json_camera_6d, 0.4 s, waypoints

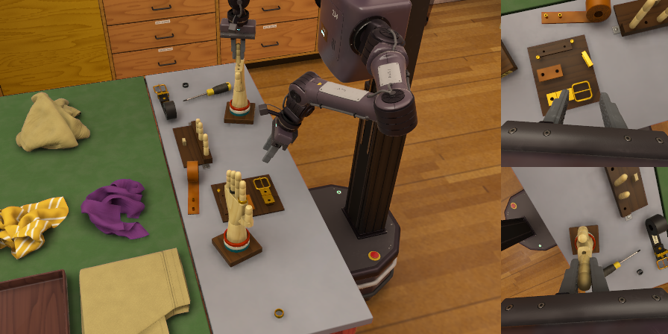R -40 -372 1935, -1 74 67, -100 -6 5, 15. L 50 -44 1766, -44 65 62, 6 -67 74, 46. Camera 1295, 1 -74 -67
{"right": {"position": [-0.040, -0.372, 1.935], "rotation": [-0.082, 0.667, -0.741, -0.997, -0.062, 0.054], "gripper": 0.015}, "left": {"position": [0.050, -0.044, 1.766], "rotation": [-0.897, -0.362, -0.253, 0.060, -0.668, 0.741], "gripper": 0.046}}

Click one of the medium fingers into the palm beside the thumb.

{"right": {"position": [-0.039, -0.370, 1.937], "rotation": [-0.082, 0.666, -0.741, -0.997, -0.063, 0.054], "gripper": 0.000}, "left": {"position": [0.051, -0.044, 1.766], "rotation": [-0.897, -0.362, -0.254, 0.060, -0.669, 0.741], "gripper": 0.046}}
